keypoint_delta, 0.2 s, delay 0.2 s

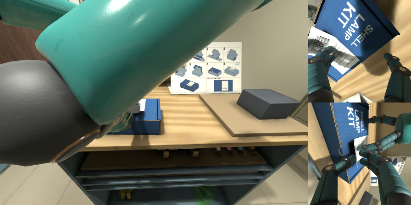R -72 177 258, 2 56 83, 2 -83 56, 7, tips 0 -17 145, 12 6 145, -12 7 145. L -116 208 358, 10 99 -12, -63 16 76, 122, tips 0 70 145, 12 -69 146, -12 -70 146. Base. Head 0 31. Camera 276, 0 52 85, 100 0 0

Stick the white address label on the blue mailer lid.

R499495491501497502501505497t500505497i500500500m500500500 L501505498504495494488506517t500500500i500508502m500511503 B500500500 E501500
